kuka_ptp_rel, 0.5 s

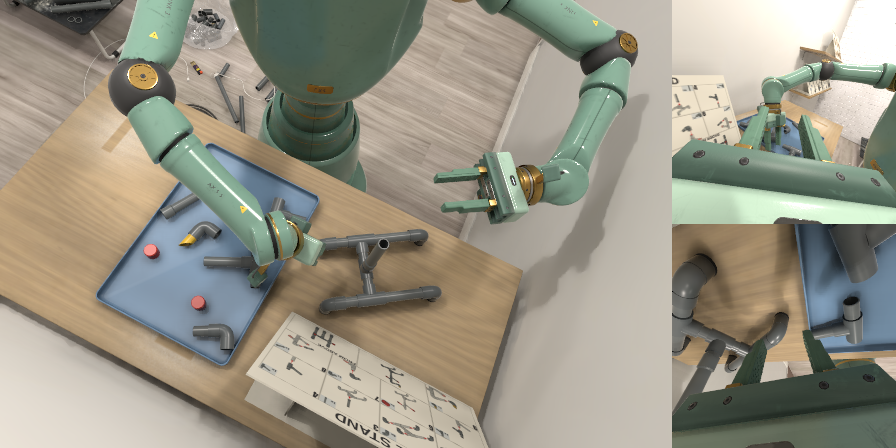R joints 93 12 -107 64 -83 79 46, 514 -9 83, -28 33 -90, -45 -87 -18, 50. L joints 68 71 -68 103 -22 58 -113, 490 202 315, 17 -99 0, -99 -17 0, 42. Torso joints 290. Base. Camera 802 -47 921, -37 11 -92, -3 99 12

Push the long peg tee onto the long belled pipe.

R: PTP_REL {A1 9.92, A2 8.79, A3 -11.06, A4 20.58, A5 -17.52, A6 -6.60, A7 -4.23}
L: PTP_REL {A1 -0.02, A2 -0.02, A3 0.00, A4 -0.09, A5 0.00, A6 0.10, A7 -0.06}
